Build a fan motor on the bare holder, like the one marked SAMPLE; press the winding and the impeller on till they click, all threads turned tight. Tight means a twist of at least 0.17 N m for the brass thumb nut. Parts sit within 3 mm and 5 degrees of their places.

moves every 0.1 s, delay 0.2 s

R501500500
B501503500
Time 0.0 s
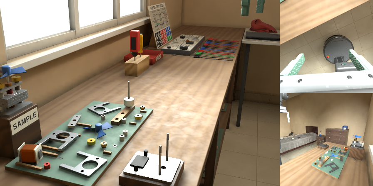C520 R587526497500600500565500576110e672443471

B503510500
B506520500
B508530500
B511540500
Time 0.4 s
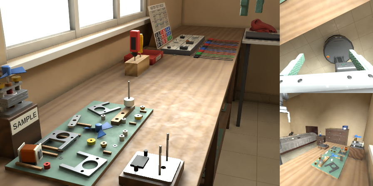C520 R585526495500600500565500576110e671443470

B513548500
B515554500
B517558500
B518562500
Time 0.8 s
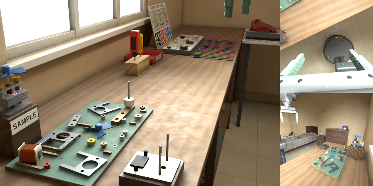C520 R569526485500600500565500576110e657443460

B518564499
B518565499
R501499500 B518563500
B517560500
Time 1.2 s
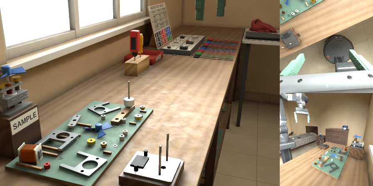C520 R545526469500600500565500576110e634443445

B515555500
B514549500
B512542500
B509533500
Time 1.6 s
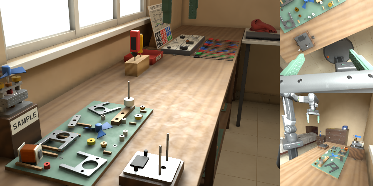C520 R523526454500600500565500576110e611443430

B506523500
B504513500
hold
hold
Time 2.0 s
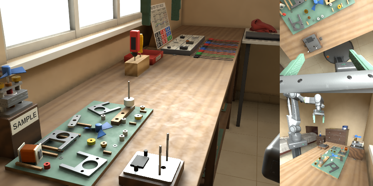C520 R512526447500600500565500576110e598443421

hold
hold
hold
hold
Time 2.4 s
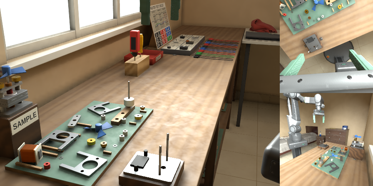C520 R512526447500600500565500576110e597443421

hold
R494509501500498500500
R486519501500496500500
R478529502500494500500
R473535502500493500500
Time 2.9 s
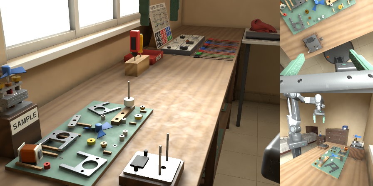C520 R511528447500600500564500577110e596443421

R471538503500493500500
R471539503500492501500
R471538502500492501500
R472538502500492501500
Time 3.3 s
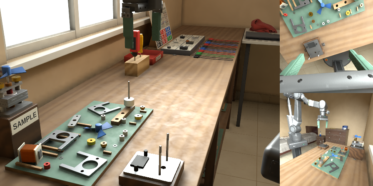C520 R499542448501600500557500582110e580447422

R472538502500492501500
R471538503500492501500
R471538503500492500500
R473536502500493500500
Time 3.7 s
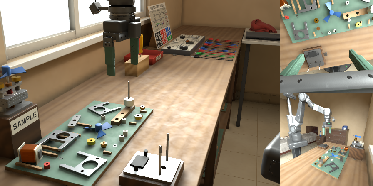C520 R486559449500600500546500589110e563455424

R480527502500495501500
R488516501500497501500
R496506501500498501500
hold
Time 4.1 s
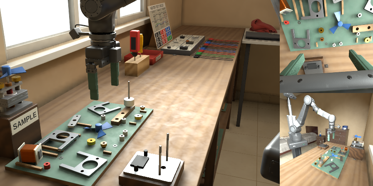C520 R474575450501600500536500593110e548465426

hold
hold
hold
hold
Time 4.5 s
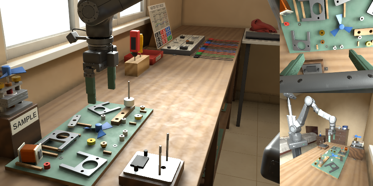C520 R473577450500600500535500594110e546466426

R502499500
R503498500
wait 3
R501510498500504500460
R501521496500507500460
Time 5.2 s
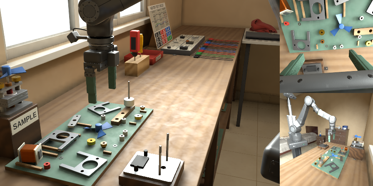C520 R474576450500600500535500594110e547466426

R500533494500509500460
R500540493500511500500
R501545492500512500460
R501542493500511501460
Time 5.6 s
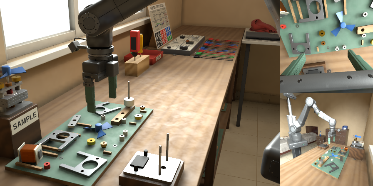C520 R473585449500600500543500590093e543469426

R501531495500508501474
R501519497500505501500
R501508499
R502502500500501500500
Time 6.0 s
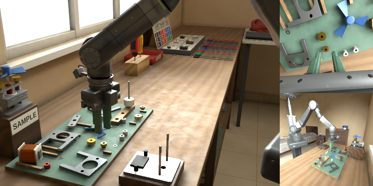C520 R473603446500600500557500582027e534478425

hold
hold
R501510500
R501520500
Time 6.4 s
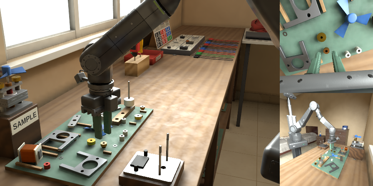C520 R473605446500600500559500581027e533479425

R501519500500499500500
R501510500
R502504500
hold
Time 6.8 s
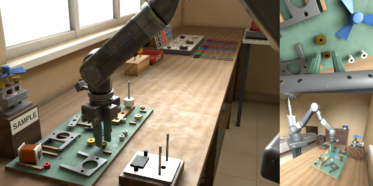C520 R473612446500600500558500581027e530483425

hold
R501499500500500500473
hold
hold
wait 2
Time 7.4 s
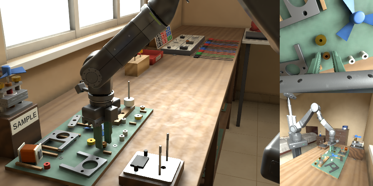C520 R473613445500600500558500581027e529483425

hold
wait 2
R504489498
R509479494500499501500
R518473486500497501500
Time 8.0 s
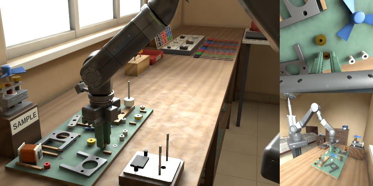C520 R473613445500600500558500581017e529483425

R527473479500495500500
R532474474500494499500
R534476473500494499500
R535477473500494500500
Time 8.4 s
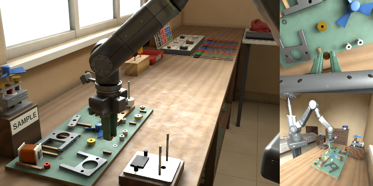C520 R480603440499600500555500584017e538474421

R535477473500494500500
R535478473499494499500
R535480473499493499500
R535482472500493500500
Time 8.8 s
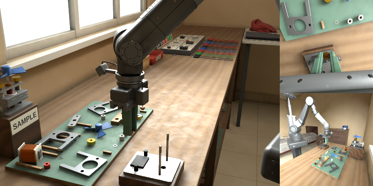C520 R494593428499600501547500588017e551462415

R534484473500494500500
R526491480500496500500
R517497488499497499500
R508500495
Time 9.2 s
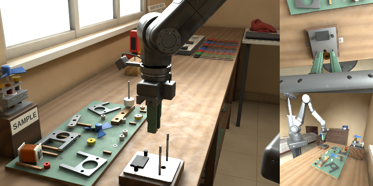C520 R509585415499600501538500593016e566454409

R502500499500500500500
hold
hold
hold
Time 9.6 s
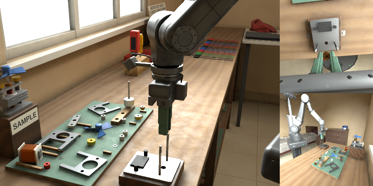C520 R513585412500600500535500594016e569452408

hold
hold
R500500501
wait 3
R501515500
R501530500
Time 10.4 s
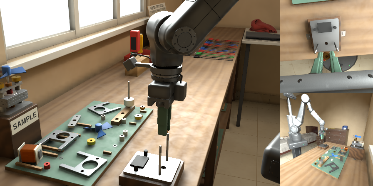C520 R513585412500600500535500594016e569452408

R501537500
R502535501
R502527501
R501516500
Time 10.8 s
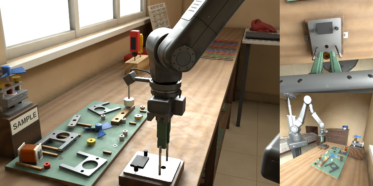C520 R513595412500600500535500594016e560457406

R501507500
hold
hold
hold
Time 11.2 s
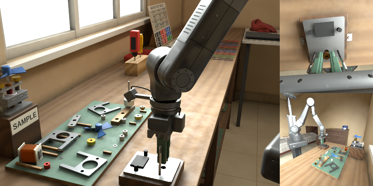C520 R513604412500600500535500594016e553462404

R501503501
R501506501
R501506500
R501504500
R501506500
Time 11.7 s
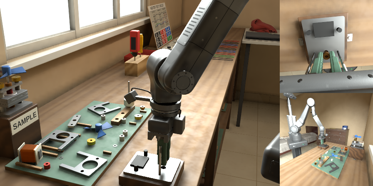C520 R513606412500600500535500594016e552463404

R501508501
R501506500
hold
hold
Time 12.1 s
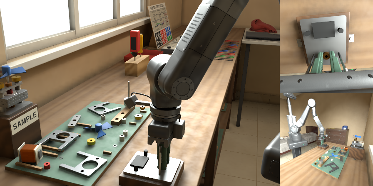C520 R513609412500600500535500594016e549465404

hold
R501500501499499500510
R501500501499499500509
R500500501500500500500
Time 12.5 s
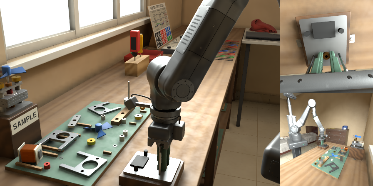C520 R513609412500600500535500594016e549465403

R500499500
R501499500
hold
hold
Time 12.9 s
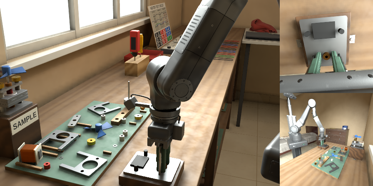C520 R513609412500600500535500594025e549465404

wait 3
R501486500
R501472500
R501458500
R500450502500501500500
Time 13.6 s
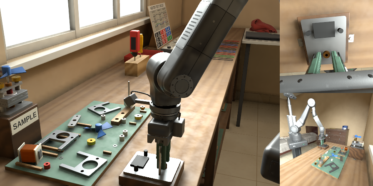C520 R513605412500600500535500594025e550464404

R494451512500503500500
R487460524500505500500
R480476536500508500500
R475491545500510500500
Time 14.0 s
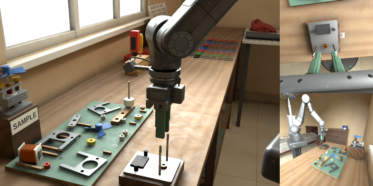C520 R511585415500600500538500593025e566454409

R472502549500510500500
R473507549500510500500
R473510548501511500500
R474511547501511500500
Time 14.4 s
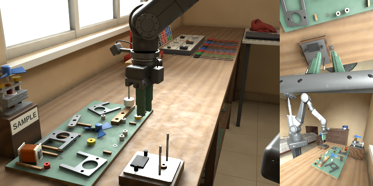C520 R500582434500600499550501586025e563455417

R473513547501510500500
R474515547500510500500
R474516546500510501500
R475516546501510501500
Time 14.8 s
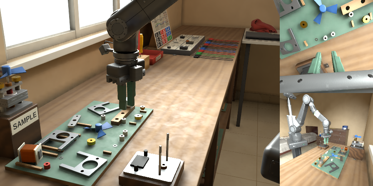C520 R488587455501600500563500577025e551463428

R475517545501510500500
R475519545500510500500
R475521544500510501500
R477521542501510501500
